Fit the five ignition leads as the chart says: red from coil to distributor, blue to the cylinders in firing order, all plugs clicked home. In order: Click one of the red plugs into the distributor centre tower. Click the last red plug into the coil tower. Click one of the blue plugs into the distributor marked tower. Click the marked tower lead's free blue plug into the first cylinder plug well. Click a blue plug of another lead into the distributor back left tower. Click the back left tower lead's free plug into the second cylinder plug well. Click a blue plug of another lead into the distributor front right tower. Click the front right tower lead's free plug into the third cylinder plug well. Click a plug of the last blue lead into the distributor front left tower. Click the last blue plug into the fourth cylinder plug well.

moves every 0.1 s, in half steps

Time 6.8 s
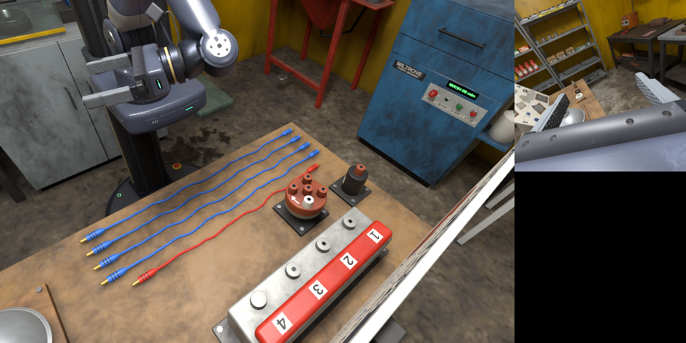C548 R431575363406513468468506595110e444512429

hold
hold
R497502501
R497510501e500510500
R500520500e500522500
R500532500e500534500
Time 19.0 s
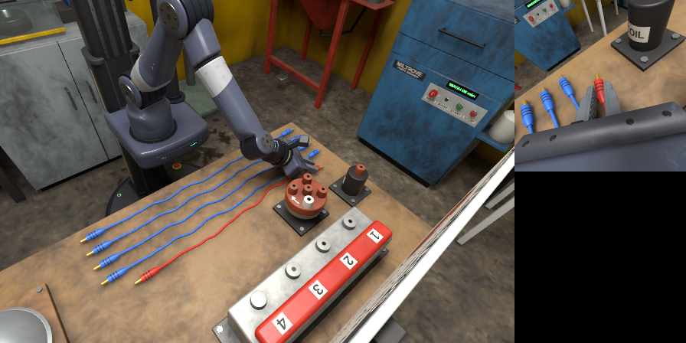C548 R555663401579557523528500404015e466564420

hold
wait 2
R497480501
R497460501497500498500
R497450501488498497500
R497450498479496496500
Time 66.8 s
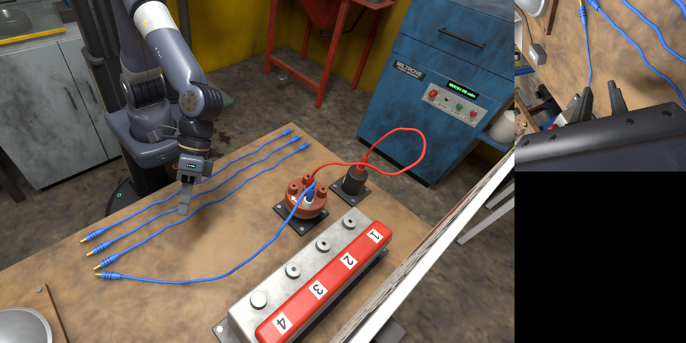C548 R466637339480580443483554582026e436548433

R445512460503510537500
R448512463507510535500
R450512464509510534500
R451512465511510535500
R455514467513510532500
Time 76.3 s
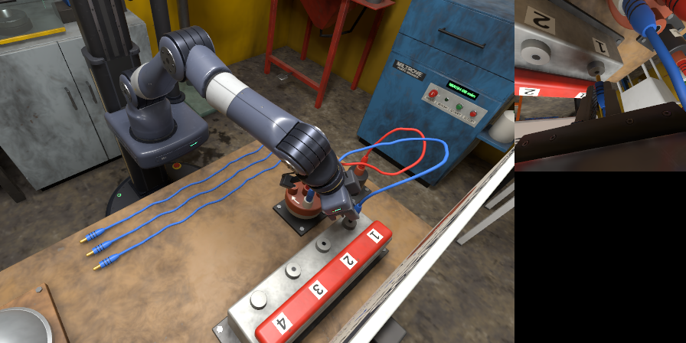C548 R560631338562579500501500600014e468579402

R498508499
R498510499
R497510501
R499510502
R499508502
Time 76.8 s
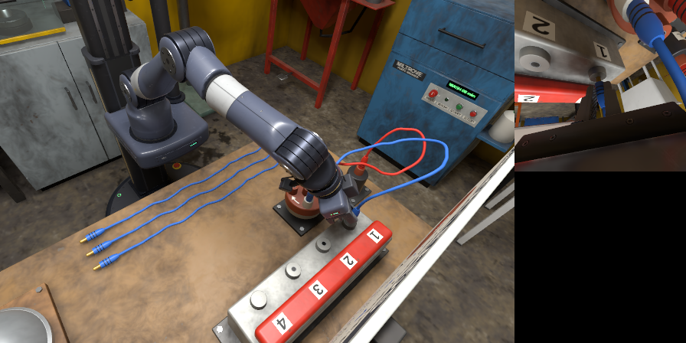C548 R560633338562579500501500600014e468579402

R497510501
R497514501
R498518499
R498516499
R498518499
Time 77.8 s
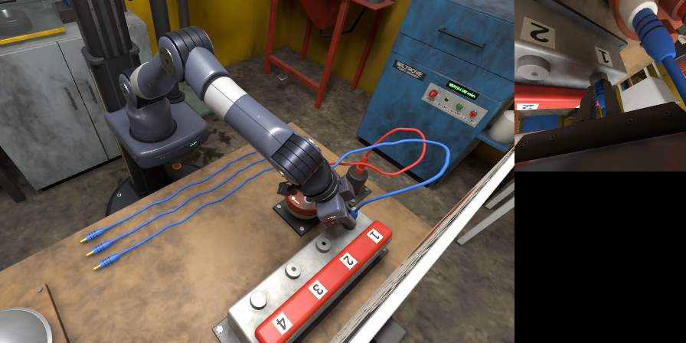C548 R560636338564577499501500600014e468579401

R500500500500500500500
R500500500502500504500
hold
hold
hold
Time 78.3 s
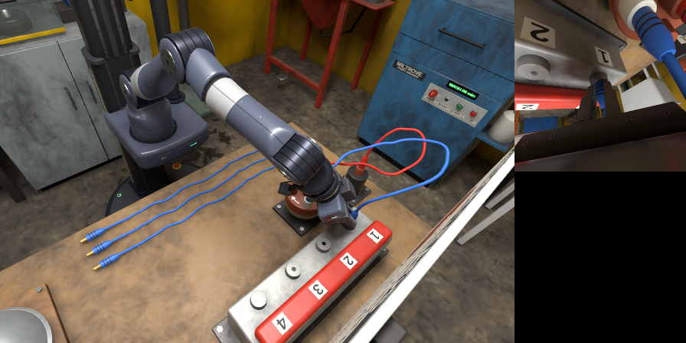C548 R560636338563578500501499600014e468580401

hold
hold
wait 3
R497498501
hold
hold
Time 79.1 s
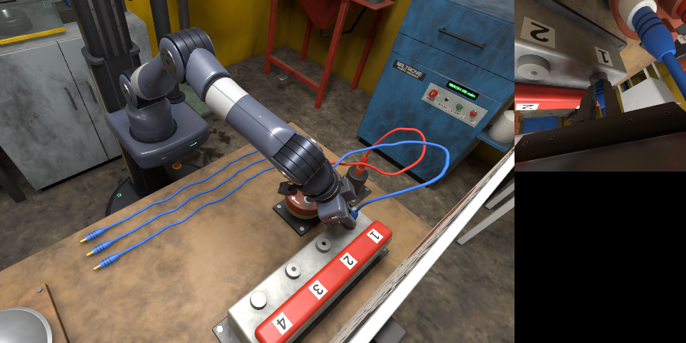C548 R560636338563578500501499600014e468579401

hold
hold
R499498502500500500514
hold
hold
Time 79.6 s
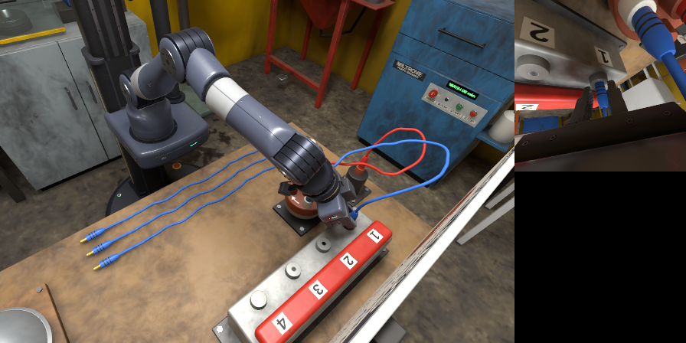C548 R560636338563578500501499600028e468579401

hold
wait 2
R479492496499500502500
R462484493
R453478489502502501500
R451478488504504500500
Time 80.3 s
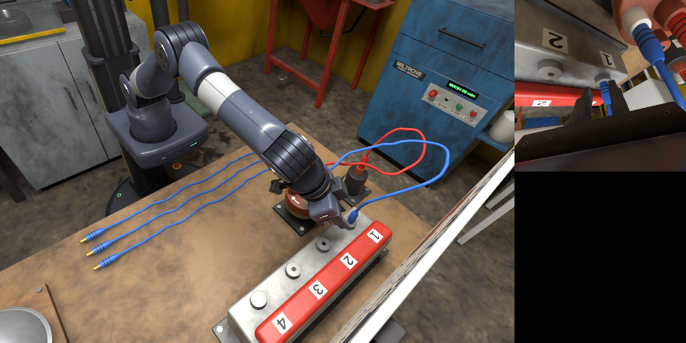C548 R554633337562579500501499600028e465576402

R446480488510508499500
R445480487517514496500
R445482489522518495500
R447484495527522495500
R450486501529524495500
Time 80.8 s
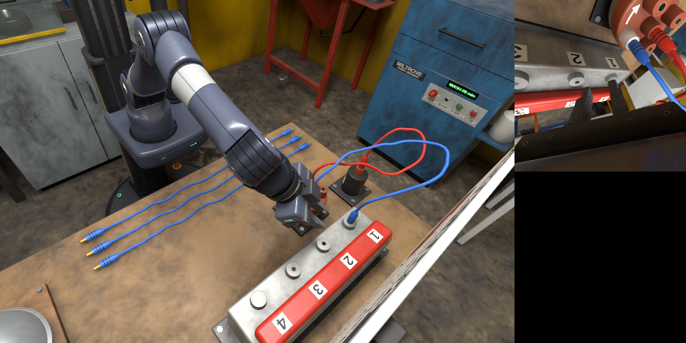C548 R539629334565576504515482597028e456571401

R452488505529524495500
R454490513531522496500
R459492519530522498500
R462494526532522499500
R465496533532520499500
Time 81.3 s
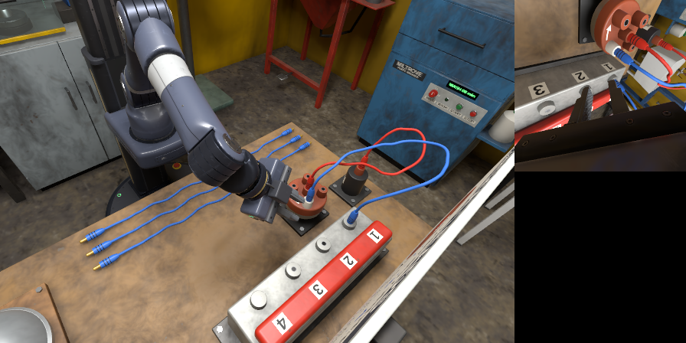C548 R528627338569572510535455582028e448565404

R469496537531520500500
R476498542531520500500
R482500548532520501500
R484502551532520501500
R489502555531518503500
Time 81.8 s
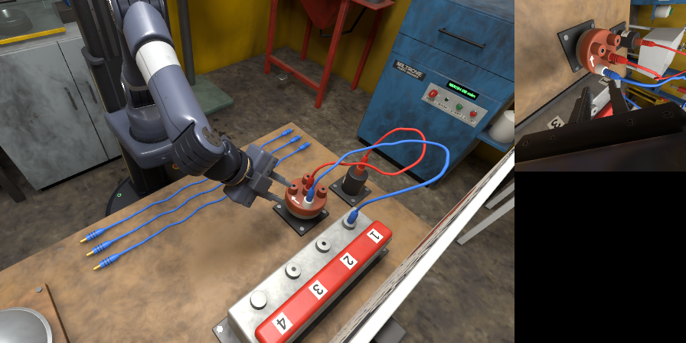C548 R522627350572567517549434557028e443559410

R495502556533518504500
R501504559533518504500
R501506562533518504500
R506506563533518507500
R508508562533518507500
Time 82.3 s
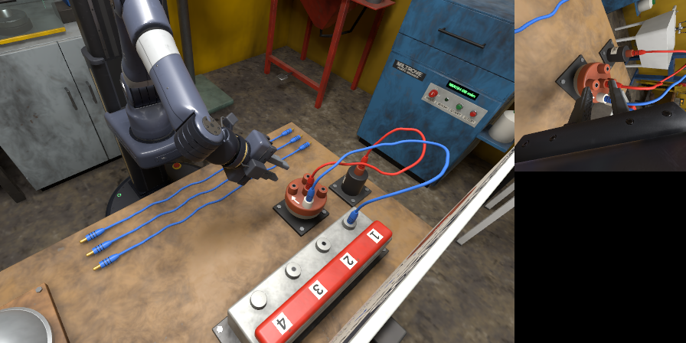C548 R522629366573564525559423524028e442555417

R512510564532516509500
R515510563532516509500
R519510564532516509500
R519512564531516510500
R522512563531516510500
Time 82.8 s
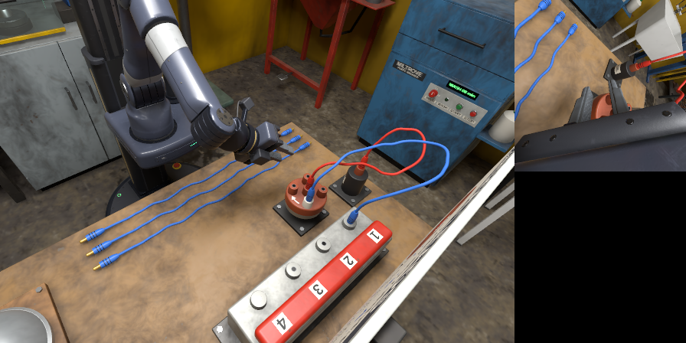C548 R527632384572561532567426490028e443553423

R523514562533516511500
R523516562532516513500
R524516560531516515500
R523516557531516515500
R524520555531516515500
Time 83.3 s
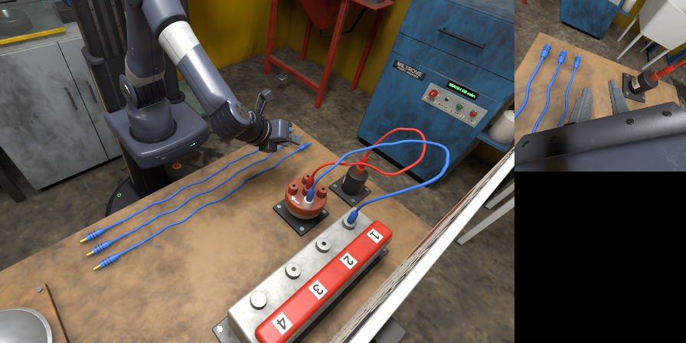C548 R534637400570559539571443459028e447552427

R525520551529516514500
R523522550531516515500
R523524545530516516500
R521524542529516518500
R519526538529514518500
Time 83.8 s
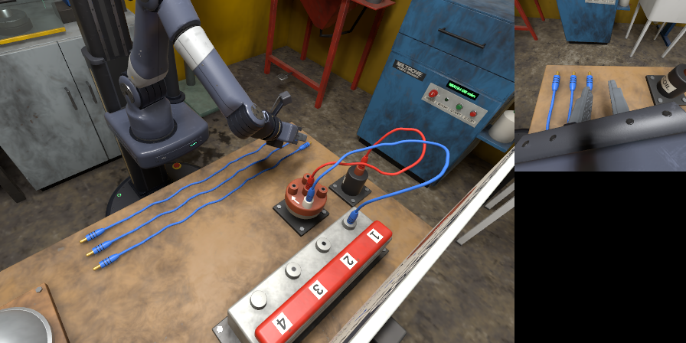C548 R542643414568558545569469434028e453554428

R519528533529514518500
R519532526527516517500
R515532521525514516500
R513532517519510512500
R511530512512506507500
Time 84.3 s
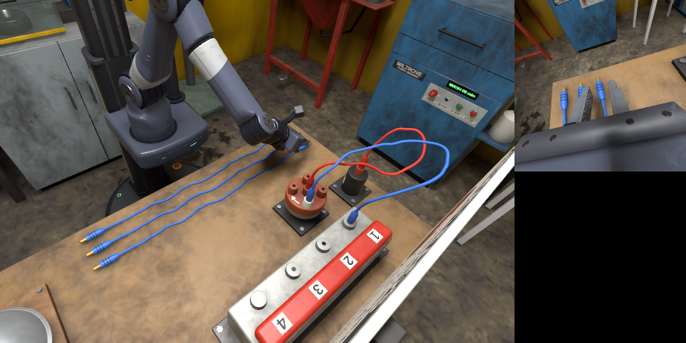C548 R547652421566557550562497422028e461559426

R506518506
R499506502502502501500
hold
hold
hold
hold
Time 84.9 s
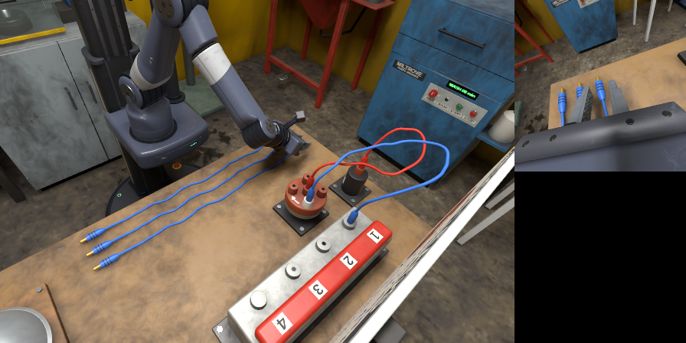C548 R548655421565556550561500421028e463560425

R503508507499496502500
R509520515499494502500
R513530520500494500500
R513532520498496499500
R512526515
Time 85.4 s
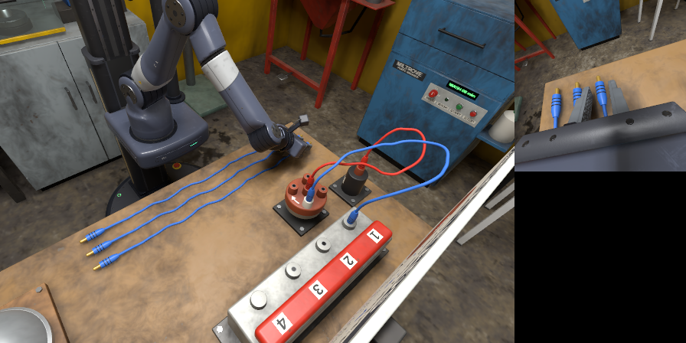C548 R551662426563557553564500424028e468564424

R506514509
R501506503500500500500
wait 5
R498498499
hold
hold
hold
R498498499500500500472
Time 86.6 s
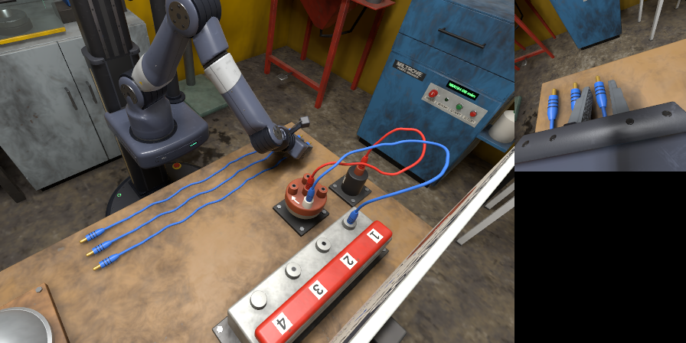C548 R552663426563557553564500424028e469565424

hold
hold
hold
hold
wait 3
R498480499
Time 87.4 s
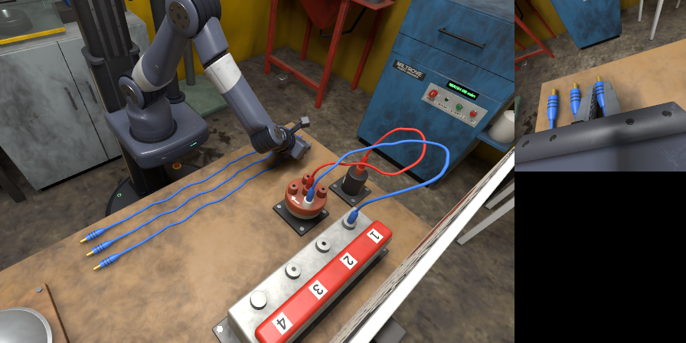C548 R552663426563557553564500424014e469565424

R498460499496500500500
R498450496488502497500
R497450493480506494500
R497450489474508493500
R497454486468506494500
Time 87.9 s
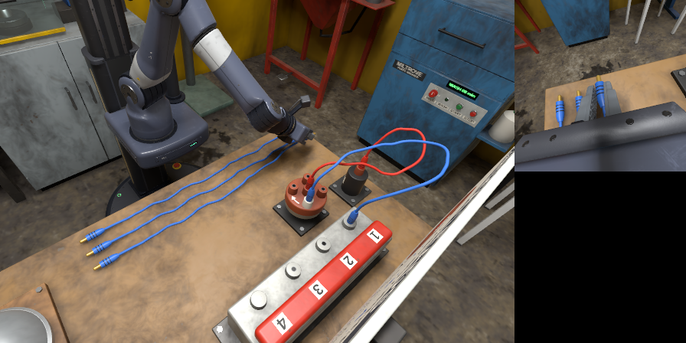C548 R552650424567563539561484422014e460557431

R498458480466506498500
R496460476464508501500
R495462473463506503500
R498464470465506504500
R499468468466504505500
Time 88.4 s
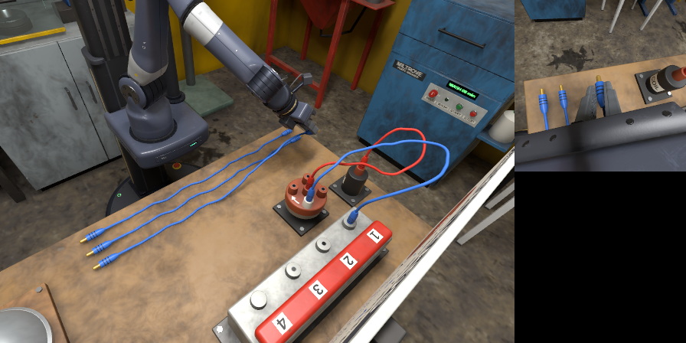C548 R551640417568573513557459429014e450550440

R498470466467504508500
R497472463468504510500
R498474461469502511500
R498476458470502514500
R496478457470502517500
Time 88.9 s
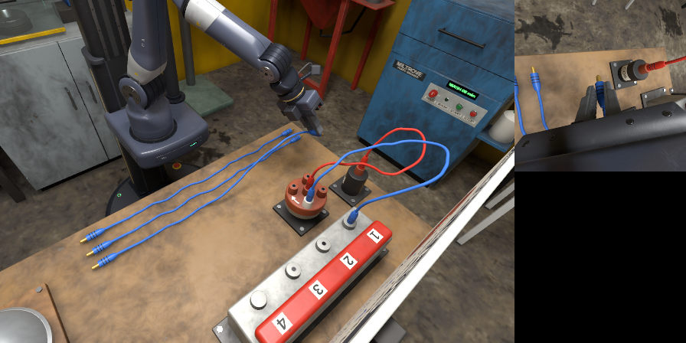C548 R551632406559580488561446441014e447549443

R496480457469500519500
R497482456470500521500
R498482454471500524500
R498484454472498525500
R496486453476498527500
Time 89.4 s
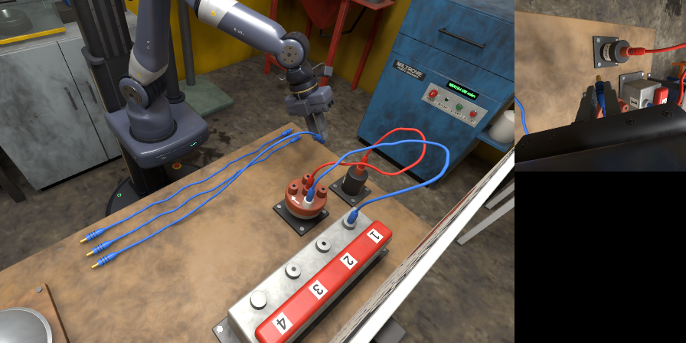C548 R551628394541585467573447456014e452550443

R496488453477498528500
R496488453477498528500
R496490453479498529500
R498494454483496532500
R498496454484496533500
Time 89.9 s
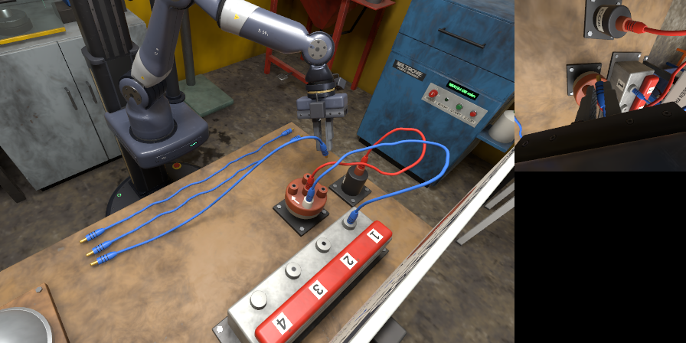C548 R551625381517586451587463467014e462556439

R498498454486498534500
R498500454488498535500
R498502454492498535500
R495504455495498535500
R493508458498498529500
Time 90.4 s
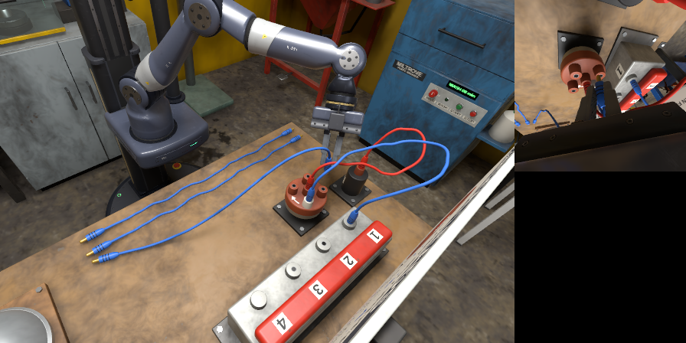C548 R550626368490583445595491470014e477567433

R490512463500500523500
R490514468500500514500
R491514473500500507500
R493508484
hold
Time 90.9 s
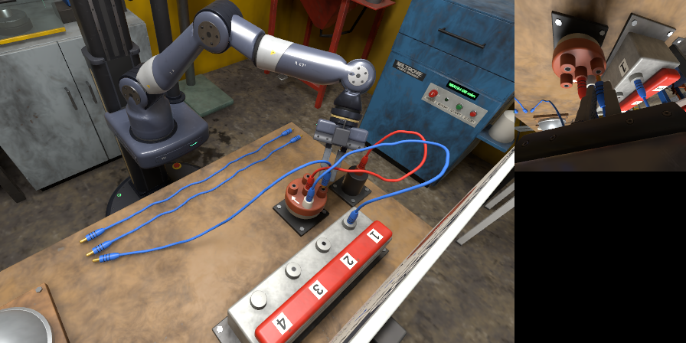C548 R549630361482582445595501470014e483574428

R496498500
hold
hold
hold
hold
hold
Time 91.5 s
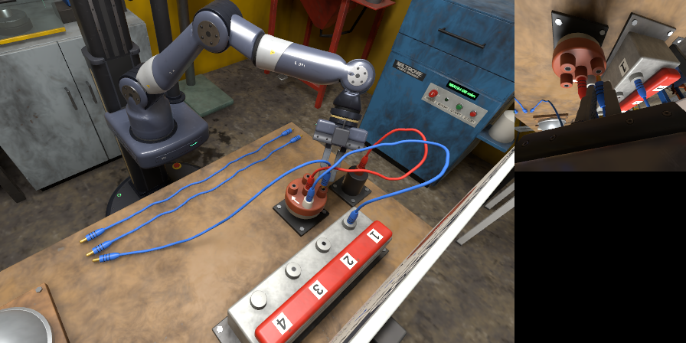C548 R549630361482582445595501470014e482574428

R501500503
R503502502497500501500
R503506502
R499508502
R496510500
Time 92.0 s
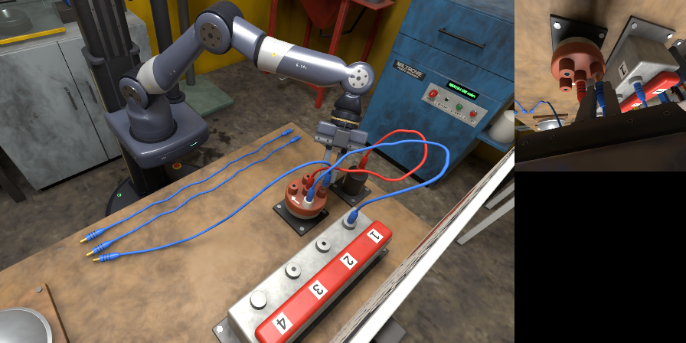C548 R550632362482581444595501470014e483575428

R496508500
R497508501
R497510501
R497514501
R497516501
